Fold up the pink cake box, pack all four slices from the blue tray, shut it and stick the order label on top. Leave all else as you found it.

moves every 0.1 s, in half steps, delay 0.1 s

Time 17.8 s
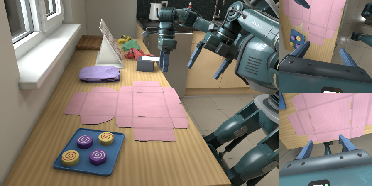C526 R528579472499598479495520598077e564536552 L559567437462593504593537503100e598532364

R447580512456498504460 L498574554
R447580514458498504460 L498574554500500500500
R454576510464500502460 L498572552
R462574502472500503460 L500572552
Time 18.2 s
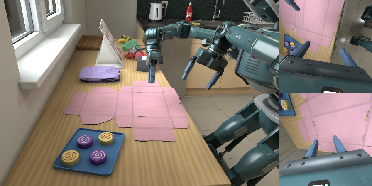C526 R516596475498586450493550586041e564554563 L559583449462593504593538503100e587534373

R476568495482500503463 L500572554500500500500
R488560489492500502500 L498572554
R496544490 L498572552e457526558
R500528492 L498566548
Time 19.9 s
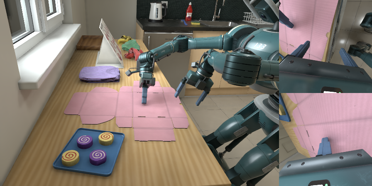C526 R512617471496580440493560580000e564567560 L558609468462592504592538503100e572544392

R500516494
hold
hold
hold
R520514499
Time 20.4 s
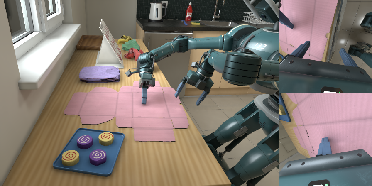C526 R512617471496580440493560580000e564567560 L558609468462592504592538503100e572544392

R538516502
R550518504500500498500e511498530
R550518504e509494526
R534518503
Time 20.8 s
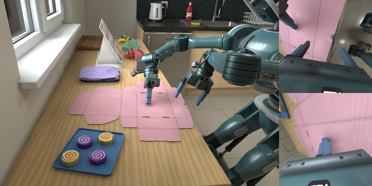C526 R519617471494579439493561579000e566566566 L558609468462592504592538503100e572544392

R516518501
hold
hold
R508524500 L486512491
R510528500 L477526485
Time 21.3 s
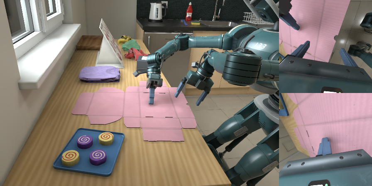C526 R520617471495579439493561579000e566566567 L558610468462592504592538503100e572544391

R510530500 L476534489
L480534495
L480520499
L478504499
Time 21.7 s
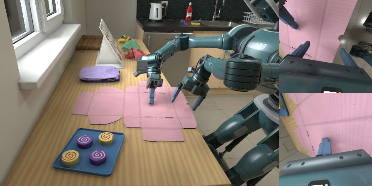C526 R520617471494578438493562578000e566566567 L553616466462592504592538503100e572548390

L482490499
L488482499500500498500
L486476499500498494500
L484474499500498490500
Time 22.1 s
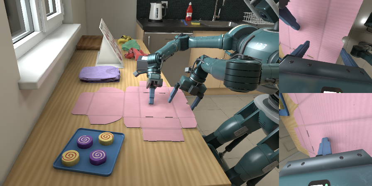C526 R520617471494578438493562578000e566566567 L551615466463593504593537502102e572548390

L480474499501498482500
L476474499501498474500
L474472499501500472500e500486504
L472474497503500474500
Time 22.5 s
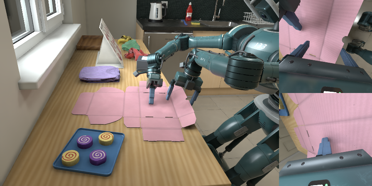C526 R520617471494578438493562578000e566566567 L549610466478598503598522503102e573546390

L465478486509500482500
L455484476512500491500
L445490468512500497500
L441494465512500501500
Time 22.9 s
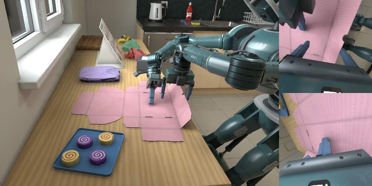C526 R521617471494578438493562578000e566566567 L541605463494599510600506503101e574547387

L441500467512500503500
L441506471510500502500
L443512477508500502500
L447518480504500502500
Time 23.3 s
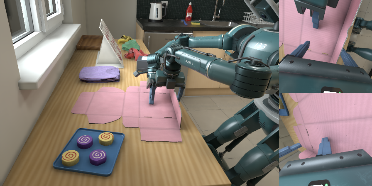C526 R521617471494578438493562578000e566566567 L530604457494598519600505503101e575550384

L451526482e494512510
L455534486e493510512
L464536490
L472536491
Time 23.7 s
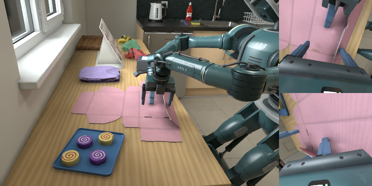C526 R521617471494578438493562578000e566566567 L522608455495598521600505503102e574552386

L474540491
L476542491
hold
L480536489497500512506
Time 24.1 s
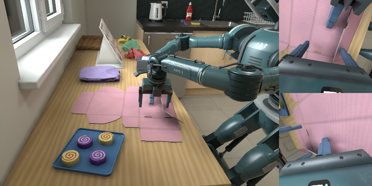C526 R521617471494578438492562578000e566566567 L521611455499598521600501503104e573554389

hold
hold
hold
hold
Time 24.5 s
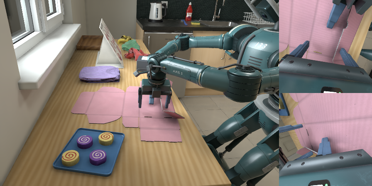C526 R521617471494578438493562578000e566566567 L520611455498598522600502503103e573555388

hold
hold
hold
hold
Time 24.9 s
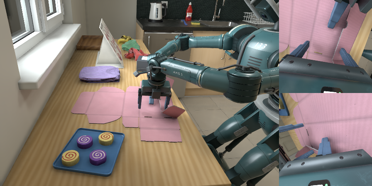C526 R521617471494578438493562578000e566566567 L519613455496598521600503504102e573555388

L504496490498500504500
L523474489496500502500
L547462488494502500510
L569466485494502498500e524472463
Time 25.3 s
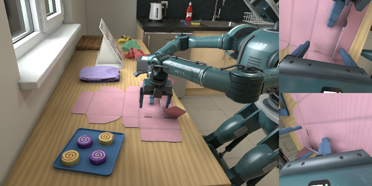C526 R521617471494578438493562578000e566566567 L522610454495598520600505504100e574553386

L577484469492502498500e532476453
L578502455488500497490e538484448
L565520441486500499500
L547530430488500499500
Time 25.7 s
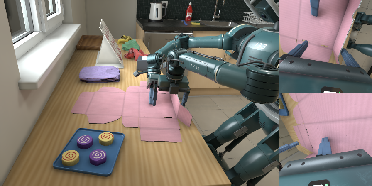C526 R521617471495578438493562578000e566566567 L537606447496599514600504503108e581549376

L521528431492500498500
L496522444
L465512470
L440506495
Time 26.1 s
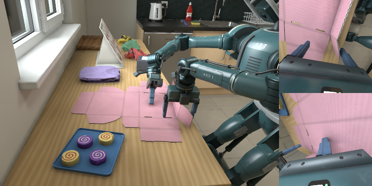C526 R521617471494578438493562578000e566566567 L542611432496600508600504503100e588551368

L425502519e458498546
L425502533e451496558
L436502551e451500564
L453502566e457504562
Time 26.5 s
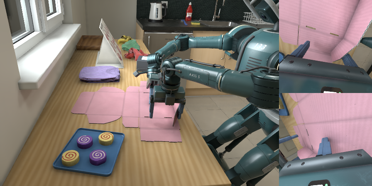C526 R521617471495578438493562578000e566566567 L527611437497600508600503503100e578551379

L477502575e465500557
L503502578e472498551
L529502563e487498525
L538502542e498496506
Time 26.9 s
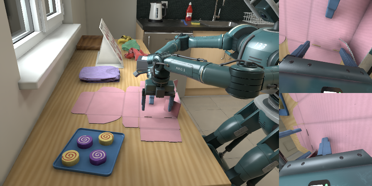C526 R521617471495578438493562578000e566566567 L524611453496600508600504503100e572551389

L501500522
L455498512
L433496513
L435496517
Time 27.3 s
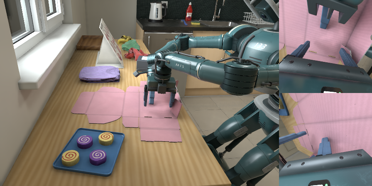C526 R521617471495578438493562578000e566566567 L524611457496600508600504503100e571551393

L459498512
hold
L496502500
hold
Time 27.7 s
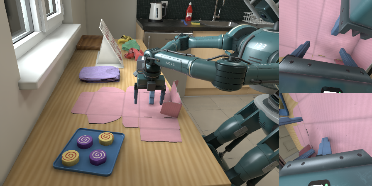C526 R521617471495578438493562578000e566566567 L515610460496600508600504503100e568552400

hold
hold
hold
hold
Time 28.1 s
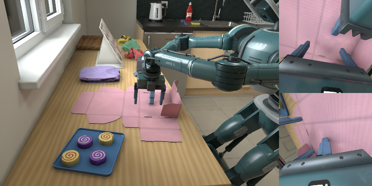C526 R521617471495578438493562578000e566566567 L515610460496600508600504503100e568552400

L496504500
hold
hold
hold
R498528504 L490502498
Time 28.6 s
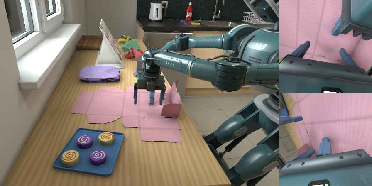C526 R521617471495578438493562578000e566566567 L515610460496600508600504503100e568552400

R486528505 L478502497
R464526508 L464502496
R446524510 L454504496
R452522510 L460506498
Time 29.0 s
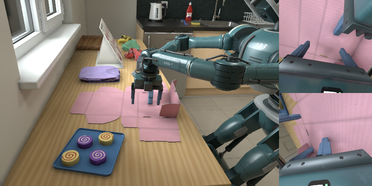C526 R516617472496579438493562579000e565567563 L509610459496600508600504503100e567553405

R464522508 L472504499
L486502499
hold
hold
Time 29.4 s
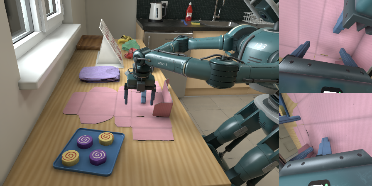C526 R511617472497579438493562579000e564567561 L505610459496600508600504503100e566554408

R494498504504502500540 L498504498500500500460
R494474508508502500540 L498504498500500500460
R495448524530502505540 L498500500500500500460
R498434542552502510540 L500498502500500500460
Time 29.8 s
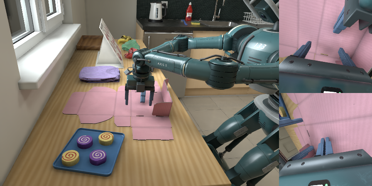C526 R510615473497580440494559580008e564565561 L504611459496600508600504503087e566554408

R490454546542504508540 L504498504502500502460e500492496
R482488543522504503540 L508500508504500502460
R467504561516502501535 L513500515506500504460
R455504578520502503500 L519498519508500506460
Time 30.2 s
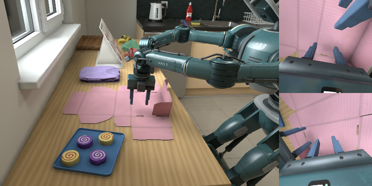C526 R508606482491593464493535593044e563553559 L505610460495599509600505503051e566553407

R448504590522502503500 L523496521508500508460
R446506594522502503500 L523496525508500508467
R446508594522502503500 L521496523508500506500
R448508588522504503500 L521498521508500506500
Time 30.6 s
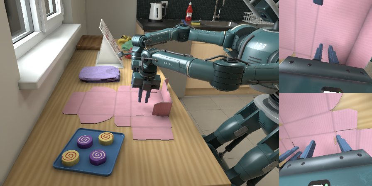C526 R496608504488598481494518598070e563551558 L510610465489598516599511503010e568553401

R461518568518502503500 L515498515506500504500
R474530547512500503500 L509500512506500502500
R487540523 L508508508
R496542506 L506516508
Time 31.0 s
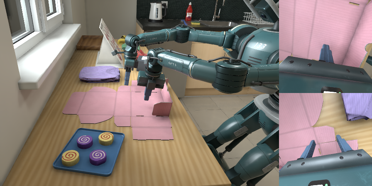C526 R488612517487599492495507600070e562554556 L513609469486597520599514504000e568553399

R500534500 L506524510
R500524500 L507530514
R500512500 L509532514e498510506
L509532514e496504510
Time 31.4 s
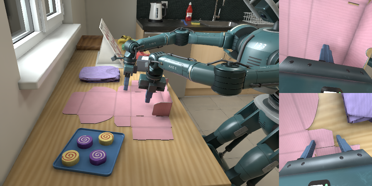C526 R488618517486599492495507600070e562556556 L515614471486597520599514504000e568555400

L507528512e498506508
Re500496498 L504520510e498508506
L504518508e498508506
Le500512504
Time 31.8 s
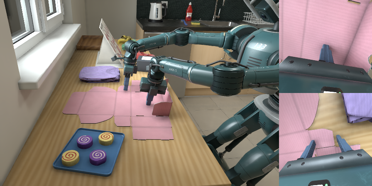C526 R488618517486599493495507600071e562555555 L516618473485597520599515504000e568556401

L504518506500502498500
L504518504
hold
R498506494
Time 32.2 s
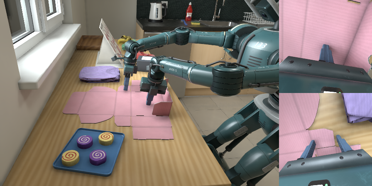C526 R488618517486599493495507600070e562555555 L516618473485597520599515504000e568556401

R498504490
R497504486
R497504484498498500500
R497504488
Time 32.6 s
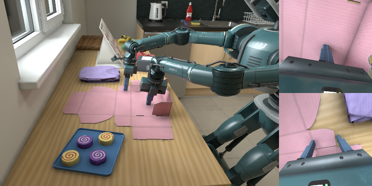C526 R488618516486599493495506600071e561555554 L516618473485597520599515504000e568556401

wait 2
R500502494
hold
R500502490
R499502488
